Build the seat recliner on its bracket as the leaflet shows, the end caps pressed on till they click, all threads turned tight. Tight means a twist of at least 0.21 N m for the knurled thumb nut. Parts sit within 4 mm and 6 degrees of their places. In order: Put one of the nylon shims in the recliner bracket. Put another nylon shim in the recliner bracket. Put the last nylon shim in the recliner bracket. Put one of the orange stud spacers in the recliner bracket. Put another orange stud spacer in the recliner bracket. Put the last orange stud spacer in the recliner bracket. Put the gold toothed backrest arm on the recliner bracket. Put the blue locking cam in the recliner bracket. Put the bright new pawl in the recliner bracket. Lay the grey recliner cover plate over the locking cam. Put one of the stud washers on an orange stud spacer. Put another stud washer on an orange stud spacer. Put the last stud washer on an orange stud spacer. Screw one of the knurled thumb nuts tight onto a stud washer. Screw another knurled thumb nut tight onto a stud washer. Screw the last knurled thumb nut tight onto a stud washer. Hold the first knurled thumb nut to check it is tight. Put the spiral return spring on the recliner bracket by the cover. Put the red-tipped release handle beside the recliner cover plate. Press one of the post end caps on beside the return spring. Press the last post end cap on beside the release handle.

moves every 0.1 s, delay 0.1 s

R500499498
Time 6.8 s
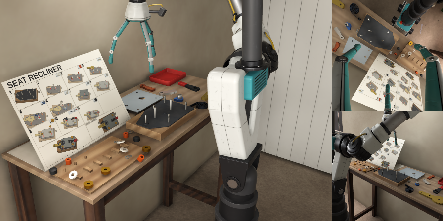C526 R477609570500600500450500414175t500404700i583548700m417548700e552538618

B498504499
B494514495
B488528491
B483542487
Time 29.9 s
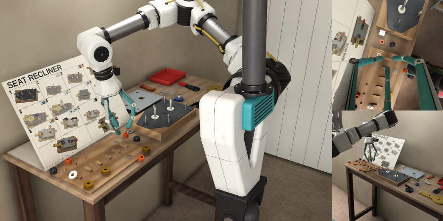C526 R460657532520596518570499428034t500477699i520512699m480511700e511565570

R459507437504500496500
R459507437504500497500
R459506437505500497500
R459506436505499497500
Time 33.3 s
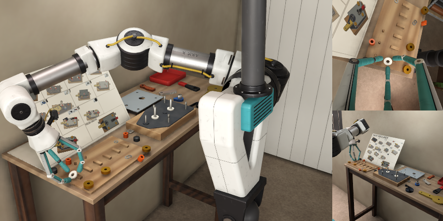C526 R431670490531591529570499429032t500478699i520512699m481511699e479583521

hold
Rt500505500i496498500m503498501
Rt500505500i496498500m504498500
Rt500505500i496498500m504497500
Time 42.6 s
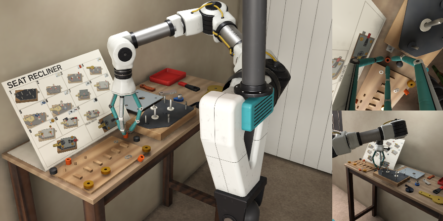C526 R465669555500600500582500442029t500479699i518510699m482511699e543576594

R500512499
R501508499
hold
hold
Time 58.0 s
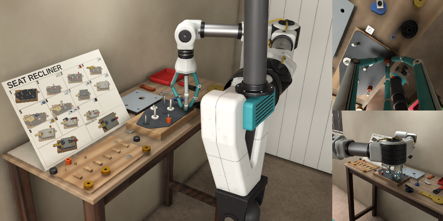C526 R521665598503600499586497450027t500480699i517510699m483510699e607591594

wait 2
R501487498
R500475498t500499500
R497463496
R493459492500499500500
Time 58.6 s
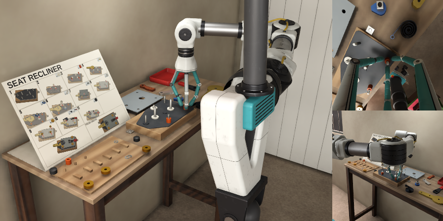C526 R521661598503600499586497450028t500480699i517510699m482510699e607590594

R482467481500497500500e483481503
R470479470500494500500
R459490459500492500500
R452496453500491500500
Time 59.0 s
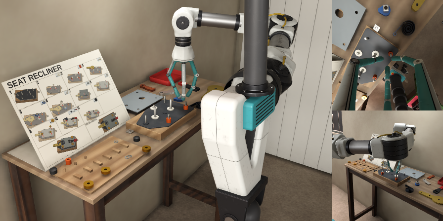C526 R515651592503600499588497453028t500479699i517510699m482510699e599583596

R449500450500491500500
R448501448500491501500e442478503
R448503448500491501500e439480500
R448505447500490501500e438482497
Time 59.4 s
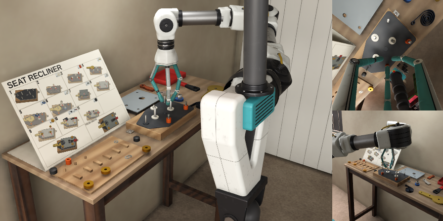C526 R498651577503600500593497462028t500479699i517510699m482510699e579575598

R448507447500490501500e436486494
R448509448499490501500e435491491
R448510448499490502500e435493487
R448510448499491502500
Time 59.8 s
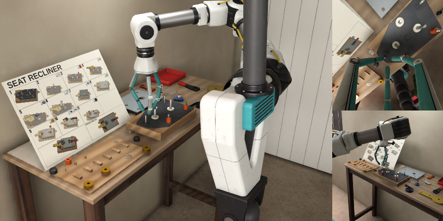C526 R481654562503600500596497473028t500479699i517510699m482510699e557570595

R448510448500491502500
R448511448500491501500
R448511448500490501500
R448511448500490501500e438504470
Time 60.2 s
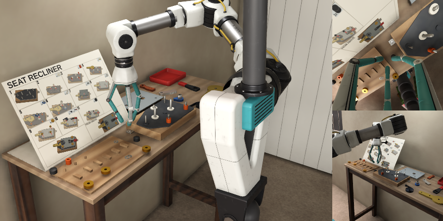C526 R464657546503600500598497483028t500479699i517510699m482510699e535570588

R448510448500490502500
R448510448500490502500
R449510448500490502500
R449511448500491502500
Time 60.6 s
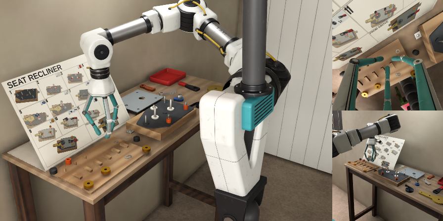C526 R447661530502600500600498494028t500479699i517510699m482510699e515572577

R450510450500491502500
R452510452499491501500
R460508460499493501500
R470506469500494501500e473509469
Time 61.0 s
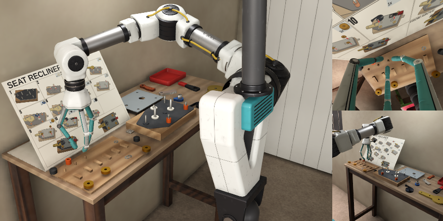C526 R430664515501600500600499504028t500479699i517510699m482510699e500577564

R483503481
R492500490
hold
hold
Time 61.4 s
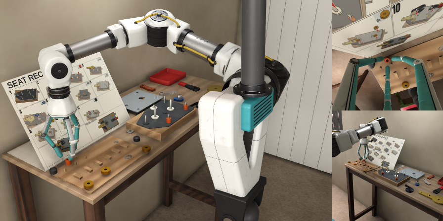C526 R424666509501600500600499508028t500479699i517510699m482510699e496577559

hold
R501506498500500501500
R501511499
R501515499
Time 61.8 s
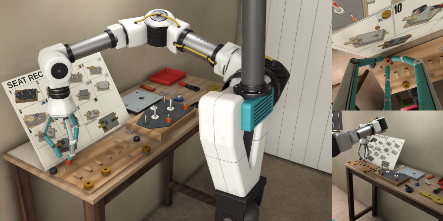C526 R424667509500600500600500508028t500479699i517510699m482510699e496578559

R500513499
hold
R501504498
hold
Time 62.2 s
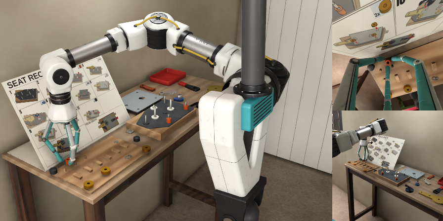C526 R424671509500600500600500508028t500479699i517510699m482510699e496580559

hold
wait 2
R500499499
Rt500504500i496498500m504498500
hold
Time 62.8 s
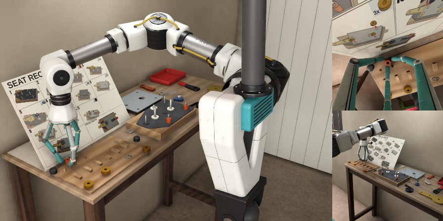C526 R424671509500600500600500508027t500480699i517510699m483510699e496580559

Rt500504500i496498500m504498500
Rt500504500i496498500m504498500
Rt500504500i496498500m504498500
Rt500504500i496498500m504498500
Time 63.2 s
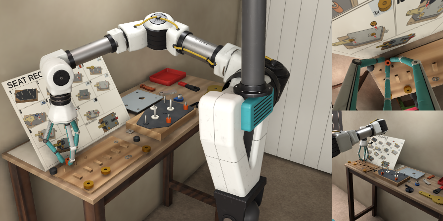C526 R424671509500600500600500508016t500486699i512507699m488507700e496580559

Rt500504500i501500500m500501500
Rt500504499i494496498m506496498
Rt500508497i487493495m513492495
Rt500511495i481489492m519488492
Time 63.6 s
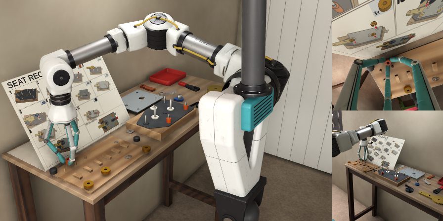C526 R424671509500600500600500508013t500488699i511506699m488507700e496580559

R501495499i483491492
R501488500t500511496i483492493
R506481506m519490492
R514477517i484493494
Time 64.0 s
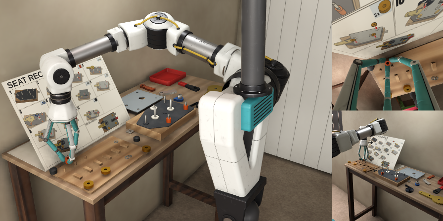C526 R425668510500600500600500508012t500488698i510506699m488506700e496578560

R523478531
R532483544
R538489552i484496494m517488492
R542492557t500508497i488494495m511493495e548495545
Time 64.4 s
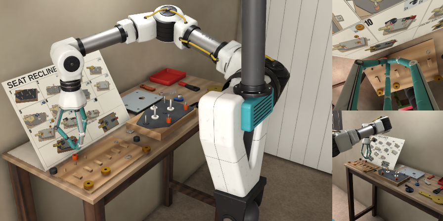C526 R433663522499600500600501508000t500494697i505502697m496503697e507575571

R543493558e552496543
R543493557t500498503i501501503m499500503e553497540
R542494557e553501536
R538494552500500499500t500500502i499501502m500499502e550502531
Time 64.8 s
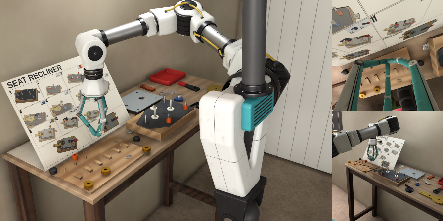C526 R447661540499600500600501508001t500492699i506503699m494503699e524573584

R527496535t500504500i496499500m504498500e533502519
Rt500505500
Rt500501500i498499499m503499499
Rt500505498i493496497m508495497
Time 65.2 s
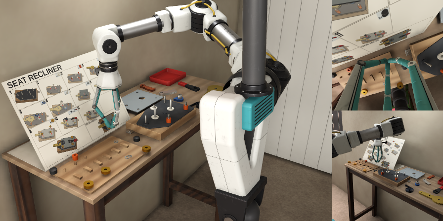C526 R454660549500600500600500508000t500494700i505503700m495503701e533573589

Ri492495497
R499499497i493496497
R494500490t500500499i498499498m502499498
R487502480t500492500i506504500m493504499
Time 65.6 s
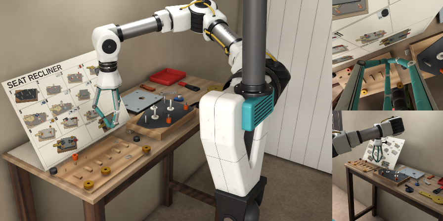C526 R454660549500600500600500508000t500494699i505502700m495503700e532573588

R477504466t500486500i512508500m487507499
R469506455i512507500m488507500
R463508446t500493500
R461509443
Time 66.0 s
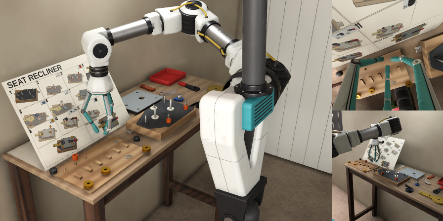C526 R445662537500600500600500508027t500480699i517510699m483510699e520574581

R461508442e450506460
R463507445e456505460
R469506454
R477504465
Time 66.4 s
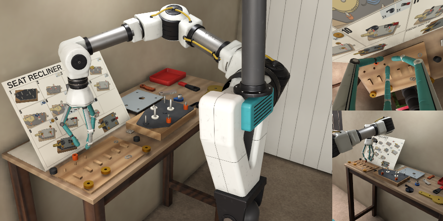C526 R432665520501600500600499508029t500479699i518510699m482510699e505575569

R486503478
hold
hold
hold
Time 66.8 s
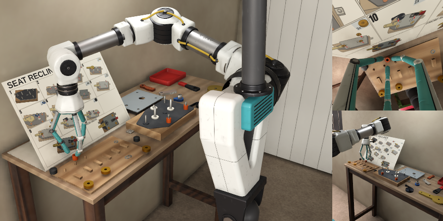C526 R428666515500600500600500508029t500479699i518510699m482510699e501576565

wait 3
R501499499
hold
R501499500
hold
hold
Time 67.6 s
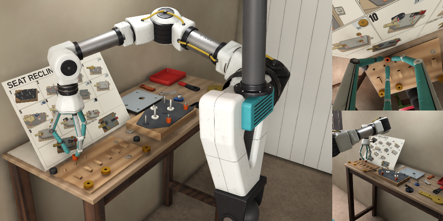C526 R429666515500600500600500508029t500479699i518510699m482510699e501576565

hold
hold
R500505498
R500511498501500500500
R500514498
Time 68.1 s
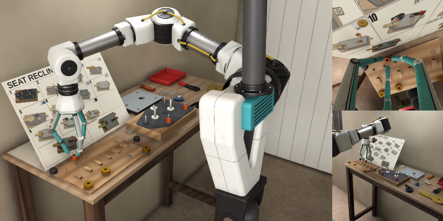C526 R429667515500600500600500508029t500479699i518510699m482510699e501577565

R500513499
R500508499
hold
hold
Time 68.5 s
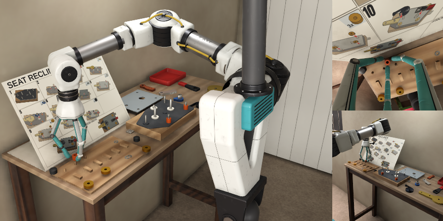C526 R428671515500600500600500508029t500479699i518510699m482510699e500579565

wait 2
Rt500505500i496498500m504498500
hold
Rt500505500m504498500
Rt500505500i496498500m504498500
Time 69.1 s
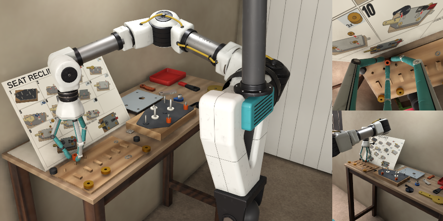C526 R428671515500600500600500508021t500484699i515508699m486508699e500579565

Rt500505500m504498500
Rt500505500i497498500m504498500
Rt500501500i499500500m501499500
Rt500506498i493496498m507495497
Rt500511496i486492495m514491494
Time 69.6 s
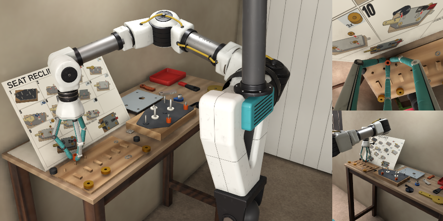C526 R428671515500600500600500508015t500487700i512507700m488508700e500579565

Rt500514494i483490492m518489492
R501495499i484491493
R502488500
R507481507t500512496
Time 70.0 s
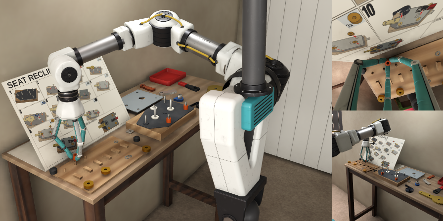C526 R429670516500600500600500508012t500489698i510506699m489507700e500578565

R516478520
R526479535
R535484547
R540488554
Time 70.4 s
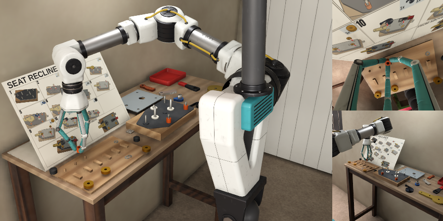C526 R434664523500600501600500508012t500489699i510506699m489507700e509575573

R543491558
R544491559
R544492559e556497534
R544492558
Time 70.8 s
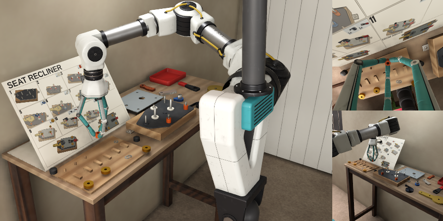C526 R447662541499600500600501508012t500489699i510506699m489507700e527574586

R543491558t500511496i484493494m518489492
R544492558
R543492559501500499500
R544492559
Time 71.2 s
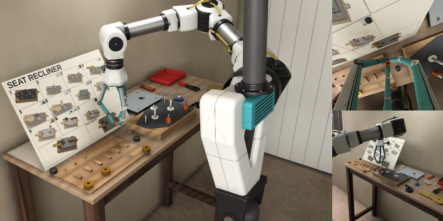C526 R462659560499600500600501508012t500489699i510506699m488507700e546574594

R544491559e558507515
R544492559e557508512
R543492559e556508509
R543491559e553508506
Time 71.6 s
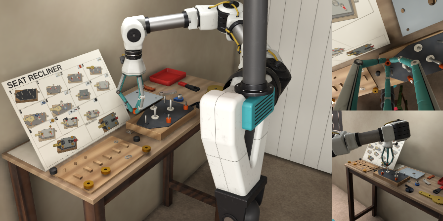C526 R476657579500600501600500508012t500489699i510507699m488507700e565577598

R544491559
R543492557
R542492556501500499500
R537493550
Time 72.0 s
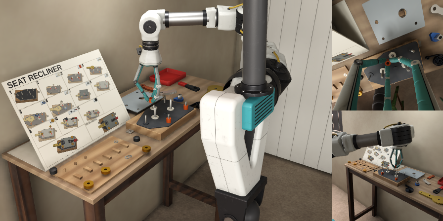C526 R490655598500600501600500508012t500489699i510507699m488507700e581580599

R530493540
R521495527
hold
hold
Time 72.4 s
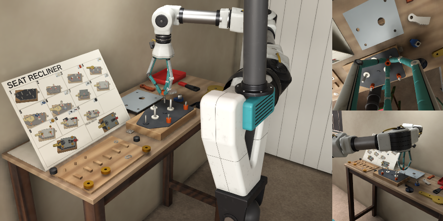C526 R500653611500600501600500508012t500489699i510507699m488507700e588583598

hold
hold
hold
R499504500499500499500
R498509501498500498500
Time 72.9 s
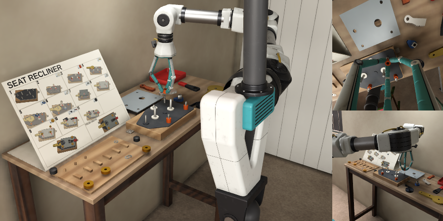C526 R500653612501600501600499508012t500489699i510507699m488507700e588583598

R498512501498500498500
R499513500
R500516499499500499500
R500520498
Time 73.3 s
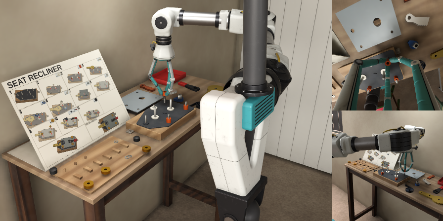C526 R500657612503600499600497508012t500489699i510507699m488507700e586584599

R500520499e499505501
R500517499t499510497m519490492e500502500
Re501503501
R501504498
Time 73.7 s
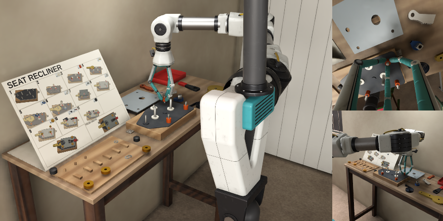C526 R500664612503600499600497508012t500489699i510507699m488507700e585585599

hold
Rt499511497m520489491
hold
hold
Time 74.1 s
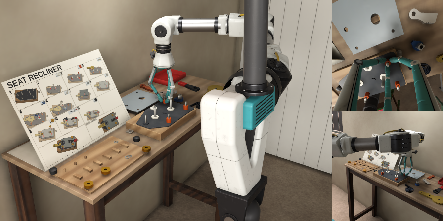C526 R500664612503600499600497508012t500489699i510506699m489507699e586585599

Rt500505498i492496497m510495496
Rt500500499i499500500m500500501
Rt500499500i501501500m499501500
Rt500499500i501501500m499501500
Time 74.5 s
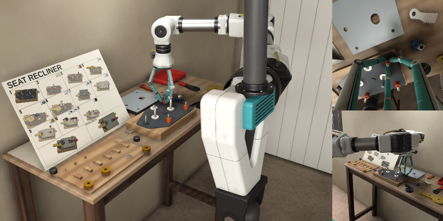C526 R500664612503600499600497508014t500488699i511507699m487508700e586585599

Rt500498500i502501500m499501499
Rt500497500i502501500m498501500
Rt500494500i505503500m496502500
Ri504502500
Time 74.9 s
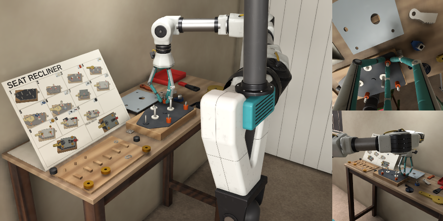C526 R500664612503600499600497508021t500484699i514509699m485509700e586585599

Rt500496500
hold
Ri501500500
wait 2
R500487499
R500475499
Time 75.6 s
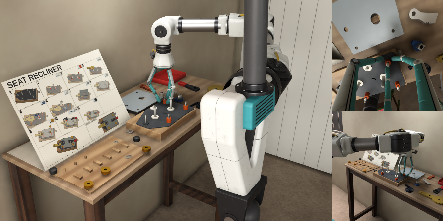C526 R500664612503600499600497508028t500480699i518510699m483510700e586585599

R501461499
R504457501t500497500i503502500m497501499e503487497
R512466509t500491500i508505500m492504499
R522481519500501500500t500486500i512507500m488507500
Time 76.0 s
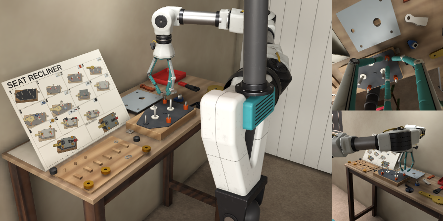C526 R501652613503600499600497508035t500476699i521512699m480512699e587582598

R534497530500502501500t500484500i514508500m486509500
R544508539t500484500i515509500m485509500
R549513544501502501500t500483500i515509500m485509500
R552516546501502500500t500487500i512507500m488507500
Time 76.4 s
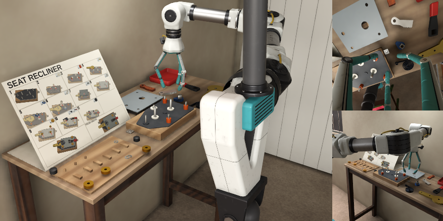C526 R513653625502600499600498506078t500454699i539523699m461523699e597586597

R552517546501503500500
R553517547501503500500
R553517547
R553516547501502501500
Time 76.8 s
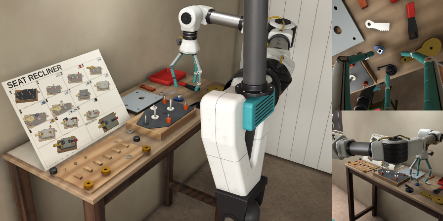C526 R530659640501600499600499503093t500447699i546527699m454527699e606592595

R552516547501502501500e518510494
R552517546501503501500e513508496
R551517545e509506498
R549516543501503500500e505505499
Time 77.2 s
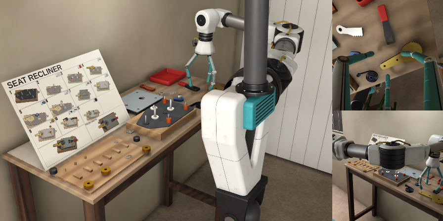C526 R546665655500600499600500501093t500447699i546527699m454527699e611595593

R541512536e501503500
R531508527
R519504515
hold
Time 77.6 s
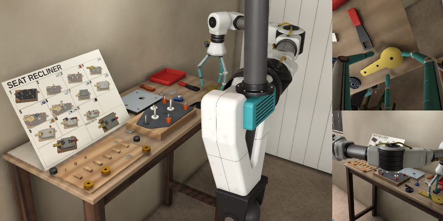C526 R558669665500600499600500499093t500447699i546527699m454527699e612596593

hold
R501498499
R500498498501500500500
R500498498
hold
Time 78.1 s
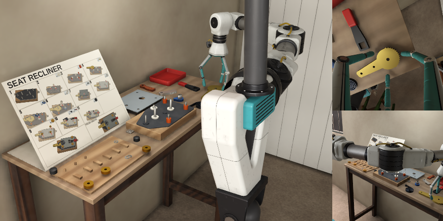C526 R559669666500600500600500499093t500447699i546527699m454527699e612596593

R500499498
R500504500
R500509501500501500500
R500512501
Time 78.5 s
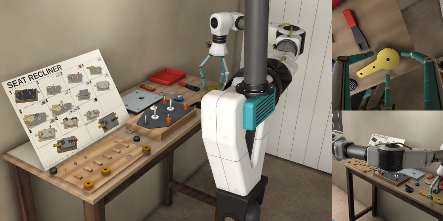C526 R559670666500600500600500499093t500447699i546527699m454527699e612596593

R500511500
hold
R501503498
hold
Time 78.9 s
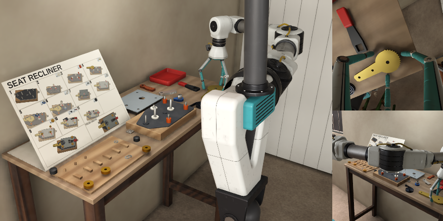C526 R559673667500600500600500498093t500447699i546527699m454527699e612596593

hold
R500498498
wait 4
R500497497
hold
hold
